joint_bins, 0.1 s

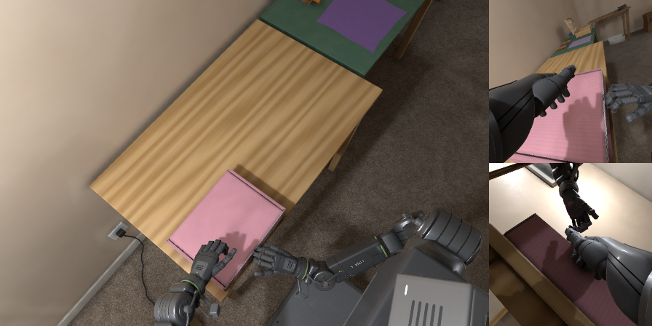R joints -4 25 -62 97 -115 -50 117, 375 5 23, 87 26 -42, 36 25 90, 0, tips 54 80 67, 19 68 88, 4 70 93, -11 66 89, -27 57 76. L joints 57 57 -74 113 -77 41 162, 427 86 147, -21 -34 -92, -48 85 -21, 0, tips 54 -80 67, 20 -68 88, 4 -71 93, -11 -66 88, -27 -58 77. Torso joints 714. Base. Camera 275 125 1116, 27 -29 -92, -78 -62 -4

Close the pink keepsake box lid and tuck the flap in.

129 127 128 127 128 129 128 2 128 128 128 128 128 128 128 128 128 128 128 128 128 128 128 128 132 130 130 132 129 128 0 128 128 128 128 128 128 128 128 128 128 128 128 128 128 128 128 128 128 128
